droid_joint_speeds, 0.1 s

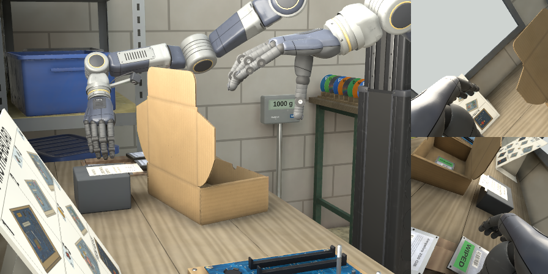R joints 41 61 -61 35 89 -80 -83, 575 -314 891, -8 3 -100, 38 93 0, 88, tips 15 -5 124, 21 98 125, 4 98 126, -13 99 122, -27 95 107. L joints 82 51 -69 104 79 -58 -26, 518 291 1083, 37 -21 -91, -78 45 -42, 96, tips 15 12 123, 21 -106 124, 4 -106 125, -13 -107 122, -28 -104 102. Torso joints 659. Base. Camera 1026 987 1186, -48 -85 -19, -87 49 -1

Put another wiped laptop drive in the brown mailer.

[-0.17, -0.09, 0.07, -0.41, -0.01, 0.14, -0.33, 0.11, 0.000, 0.023, 0.000, 0.000, -0.025, 0.000, 0.000, -0.012, 0.000, 0.000, -0.023, 0.001, 0.002, -0.035, 0.015, 0.00, 0.00, 0.00, 0.00, 0.00, 0.00, 0.00, 0.00, 0.000, 0.000, 0.000, 0.000, 0.000, 0.000, 0.000, 0.000, 0.000, 0.000, 0.000, 0.000, 0.000, 0.000, 0.000, 0.000, 0.000, 0.000, 0.00]
